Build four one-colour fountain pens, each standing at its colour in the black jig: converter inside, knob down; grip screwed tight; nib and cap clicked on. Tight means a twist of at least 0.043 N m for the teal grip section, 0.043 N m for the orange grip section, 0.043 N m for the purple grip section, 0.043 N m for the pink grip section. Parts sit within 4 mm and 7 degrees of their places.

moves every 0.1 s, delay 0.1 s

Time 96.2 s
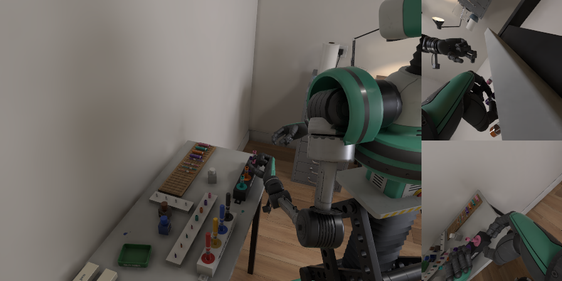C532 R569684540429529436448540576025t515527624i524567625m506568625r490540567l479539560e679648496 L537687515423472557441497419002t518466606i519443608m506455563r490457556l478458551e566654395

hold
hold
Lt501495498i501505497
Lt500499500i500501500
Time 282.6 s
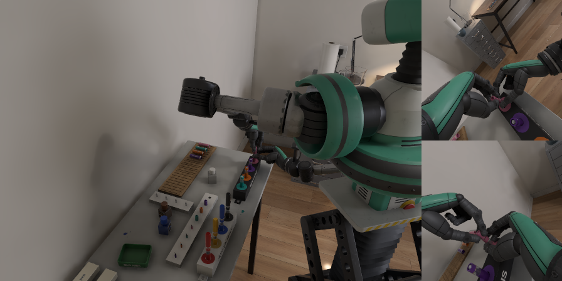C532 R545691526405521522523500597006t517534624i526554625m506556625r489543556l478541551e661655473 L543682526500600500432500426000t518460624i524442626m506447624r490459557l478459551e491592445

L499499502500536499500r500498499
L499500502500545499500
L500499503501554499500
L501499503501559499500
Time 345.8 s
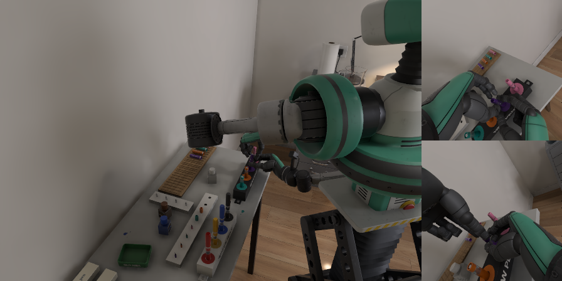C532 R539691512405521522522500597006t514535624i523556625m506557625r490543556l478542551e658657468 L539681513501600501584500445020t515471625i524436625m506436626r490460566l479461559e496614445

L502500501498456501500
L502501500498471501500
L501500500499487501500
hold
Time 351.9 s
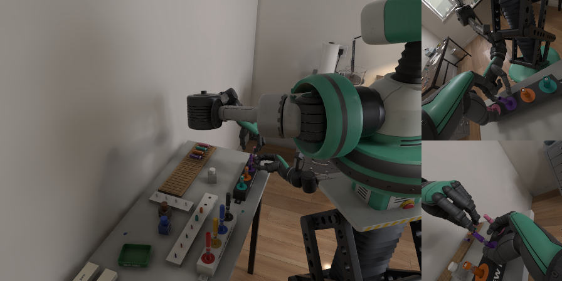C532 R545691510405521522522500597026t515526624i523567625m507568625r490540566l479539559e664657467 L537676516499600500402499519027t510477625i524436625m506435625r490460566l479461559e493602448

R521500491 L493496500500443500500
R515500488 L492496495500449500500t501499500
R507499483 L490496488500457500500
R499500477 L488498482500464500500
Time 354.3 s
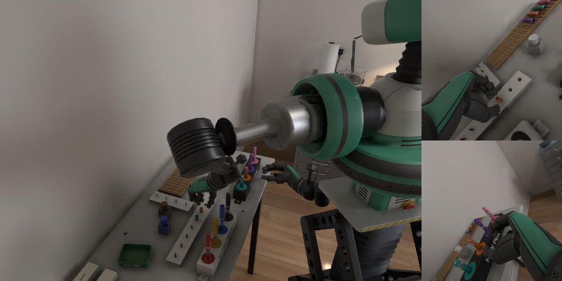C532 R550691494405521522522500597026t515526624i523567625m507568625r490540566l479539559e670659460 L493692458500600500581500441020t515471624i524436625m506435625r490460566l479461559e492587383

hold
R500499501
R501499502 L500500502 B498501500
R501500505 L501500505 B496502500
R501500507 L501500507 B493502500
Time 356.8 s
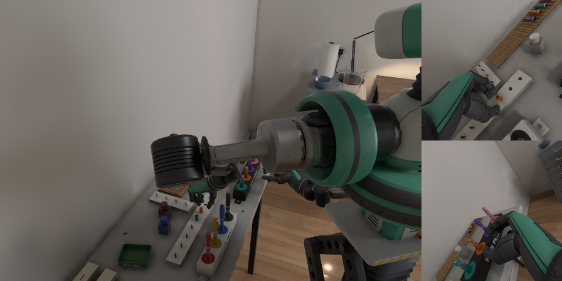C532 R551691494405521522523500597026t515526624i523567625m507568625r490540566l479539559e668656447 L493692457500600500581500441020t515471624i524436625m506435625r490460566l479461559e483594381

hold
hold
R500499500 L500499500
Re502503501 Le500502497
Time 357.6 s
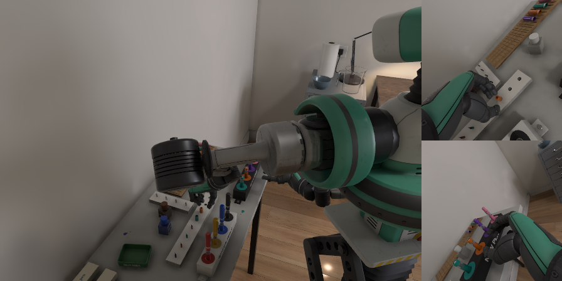C532 R551691494405521522523500597026t515526624i523567625m507568625r490540566l479539559e670659447 L493692457500600499581499441020t515471624i524436625m506435625r490460566l479461559e483596379

Re503511502 L500500499
hold
hold
hold
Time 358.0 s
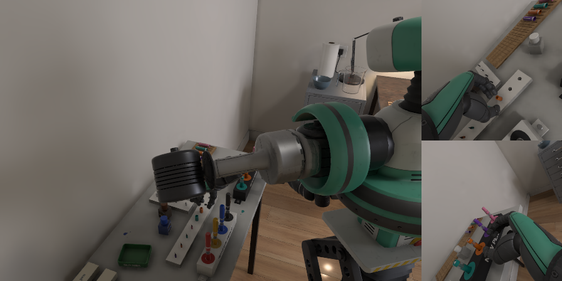C532 R551691494405521522523500597026t515526624i523567625m507568625r490540566l479539559e671664448 L493692457500600499581500441020t515471624i524436625m506435625r490460566l479461559e484599376

hold
hold
R496500501 L498503501
R491500502 L497506502
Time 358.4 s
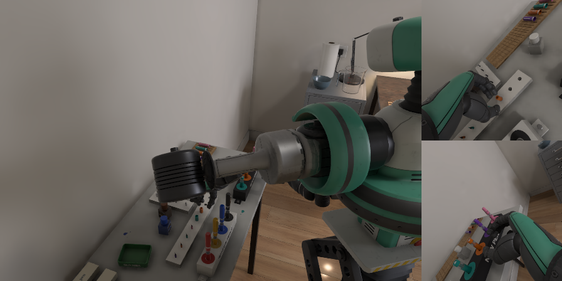C532 R551691494405521522523500597026t515526624i523567625m507568625r490540566l479539559e671663448 L493692457500600500581500441020t515471624i524436625m506435625r490460566l479461559e484599376

R483500504 L495510503
R477500505 L494512504
R474500506 L495513503
R476500505 L498512501
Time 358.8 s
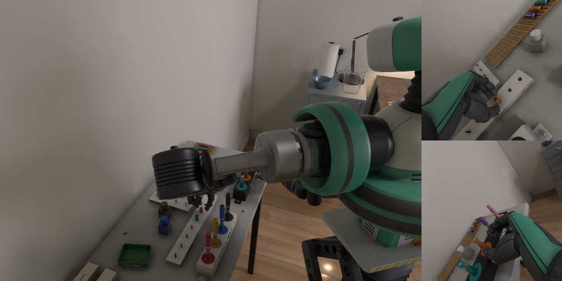C532 R543691496405521522523500597026t515526624i523567625m507568625r490540566l479539559e665664449 L491697459500600500581500441020t515471624i524436625m506435625r490460566l479461559e483600379

R480500504 L500509500
R484500503 L501505500
R490500502 L500502500
R494500501
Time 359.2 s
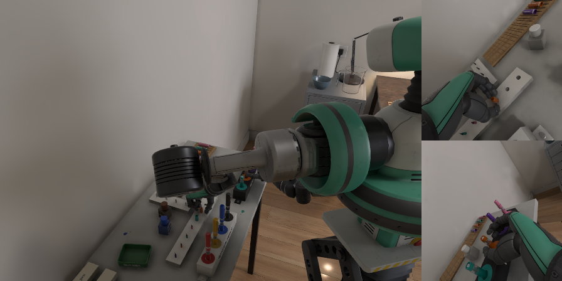C532 R535691498405521522523500597026t515526624i523567625m507568625r490540566l479539559e656663449 L491700459500600499581500441020t515471624i524436625m506435625r490460566l479461559e483601382

hold
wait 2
R500500500
Rt500503500i500499500m500498500 Lt500497500i500503500m500502500
Rt500505500i500496500m500496500 Lt500495500i500505500m500505500
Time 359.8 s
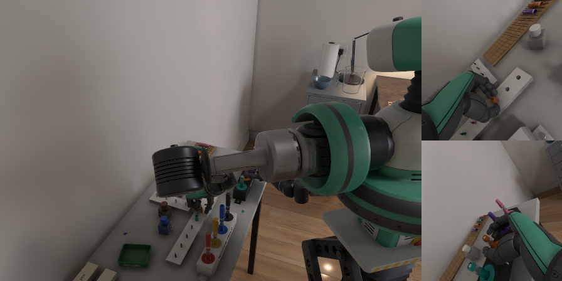C532 R534691498405521522523500597026t515526624i523567625m507567625r490540566l479539559e654663449 L491700459500600500581500441020t515471624i524436625m506435625r490460566l479461559e483601382

Rm500496500 Lt500495500
Rt500504500i500496500m500495500 Lt500495500i500505500m500505500
Rt500504500i500496500m500495500 Lt500495500i500505500m500505500
Rt500504500i500496500m500495500 Lt500495500i500505500m500505500
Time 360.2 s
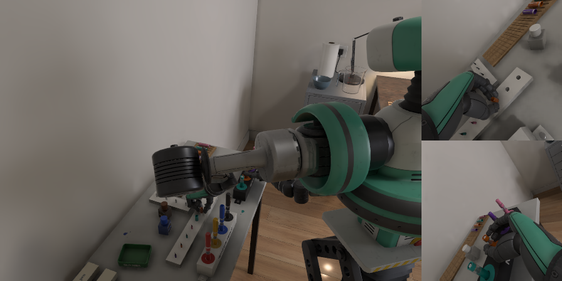C532 R534691498405521522523500597015t515532624i523563625m507562625r490540566l479539559e654663449 L491700459500600500581500441009t515465625i524442625m506441625r490460566l479461559e483601382

Rt500504500i500496500m500495500 Lt500497500i499506500m500505500
Rt499500500i500496500m499500500 Lt500496498i499502499m500502499
Ri500496500 Lt501489496i498504498m500504497r500499498l500499498
Rt500508497i500498499m499496498 Lt502482493i498506496m499506496r500500497l501500497
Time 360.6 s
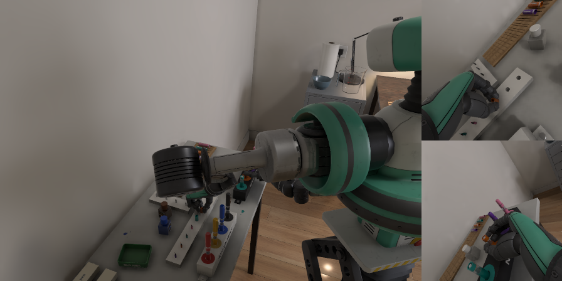C532 R534691498405521522523500597011t515533625i524559625m506560626r490540566l479539559e654663449 L491700459500600500581500441005t515464625i524444626m506444626r490460566l479461559e483601382

Rt502519493i499494497m500491496r500500498l500500498 Li498508497m499508496r500500497l501500497
Rt503528488i498490495m500487494r500500497 Lr500500497l501500497
Rt503528488i498487495m499486494l501500497 Lt501486495i498509497r500500497
Rr500500497 Lr500500497l500500498
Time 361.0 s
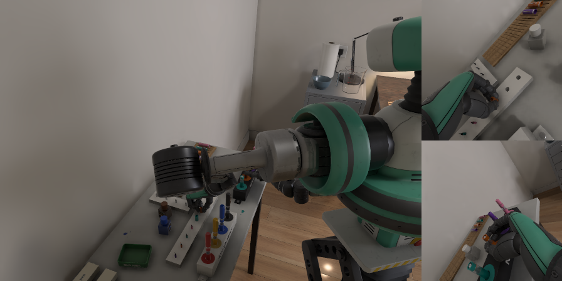C532 R534691498405521522523500597007t516536624i524559625m507559625r490540564l479539558e654663449 L491700459500600500581500441002t516461624i524444626m506443625r490460562l479461555e483601382

Rt503526489r500500497l501501498 Lr500500497l500500498
Rm500486493l500500498
Ri497488495r500500497l500500498 Lr500499497l500499498
L500499500
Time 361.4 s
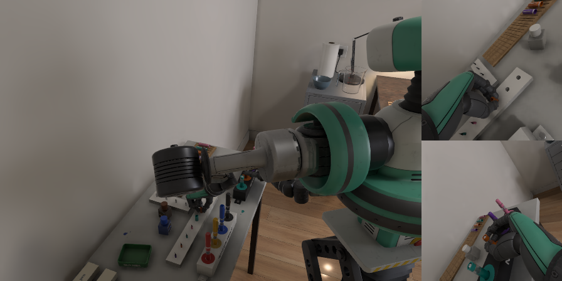C532 R534691498405521522523500597007t515536624i525558625m506558625r490540561l479540555e654663449 L491700459500600500581500441002t515461624i523444625m506443625r490460559l479461553e483601382

Rr500501497l500501498 L500498500
L500494500t500486495r499499499l500499499
L501490502500499500500
Rr500501498l500501498 L505486511500496500500
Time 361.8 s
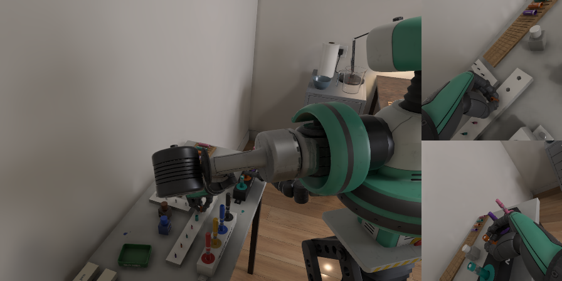C532 R534691498405521522523500597007t516536624i524558625m507558625r490541558l478541553e654663449 L491699459500600499581500441002t515461624i523444625m506443625r490459557l479459552e483601381

L510484523500492500500r500499499l500499499
L517484537500488500500
R500500501r499502499 L523484547500484501500
L528482551500482501500e501508569
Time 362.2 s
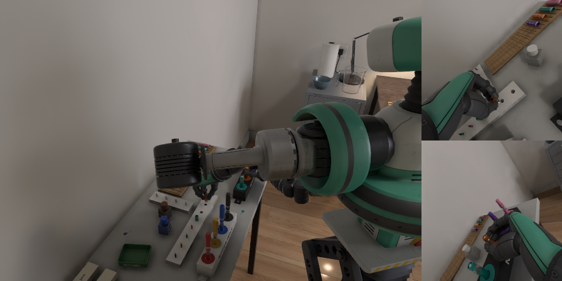C532 R534691498405521522523500597007t516536624i524558625m507558625r490542556l478541551e654663449 L496692470500600500588500452002t514461624i523445625m506443625r490458556l478458551e482602389

L532479549499482500500e508505570
L535477546499482500500e514503567
L538476542500482500500
L542477536500481501500
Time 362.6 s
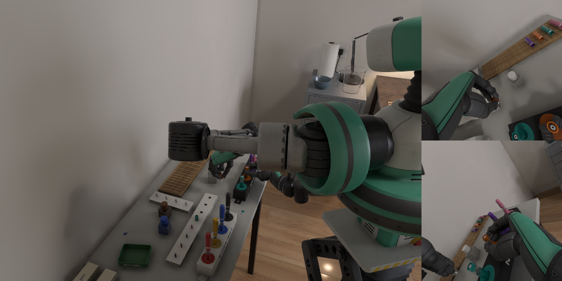C532 R534691498405521522523500597007t516536624i524558625m507558625r489543556l478542551e654663449 L511684489500600500597500477002t514461624i523445625m506443625r490458556l478458551e485605417

L544480529500481500500
L543487520500484500500e527505543
L536494511500488500500e524504533
Rt504527488 L523499504500492500500
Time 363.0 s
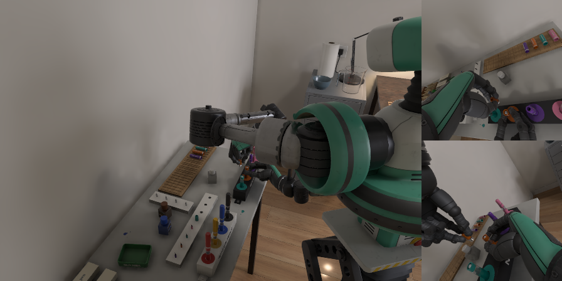C532 R534691498405521522523500597007t516536624i524558625m507558625r489543556l478542551e654663449 L528677500500600500600500502002t514461624i523445625m506443625r490458556l478458550e497607438

L511502501
hold
hold
L500500499
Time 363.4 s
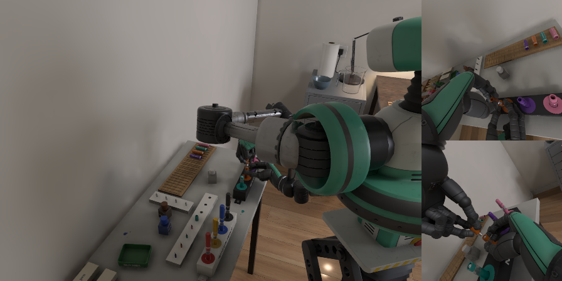C532 R534691498405521522523500597007t516536624i524558625m507558625r489543556l478542551e654663449 L533677500500600500600500507002t514461624i523445625m506443625r490458556l478458550e501608443

hold
hold
L500501500
hold
L501503500
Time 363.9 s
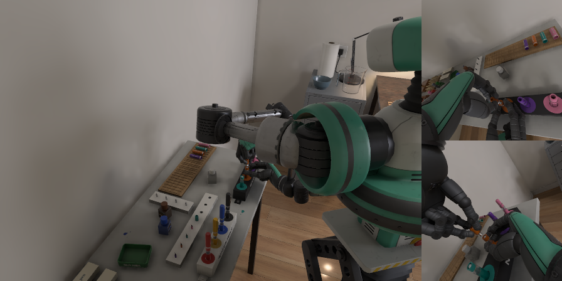C532 R534691498405521522523500597007t516536624i524558625m507558625r489543556l478542551e654663449 L533677500500600500600500507002t514461624i523445625m506443625r490458556l478458550e501608443

L501505500
L501506500
L500506500
L500504500
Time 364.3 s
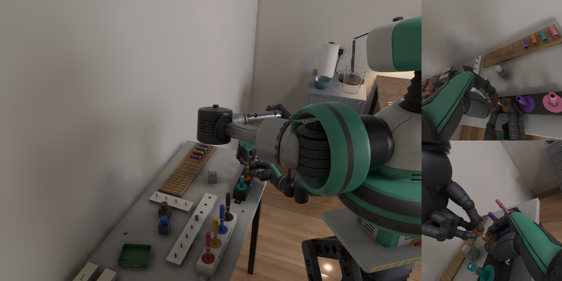C532 R534691498405521522523500597007t516536624i524558625m507558625r489543556l478542551e654663449 L533679500500600500600500507002t514461624i523445625m506443625r490458556l478458550e502609443

L500503500
hold
L500500500
hold
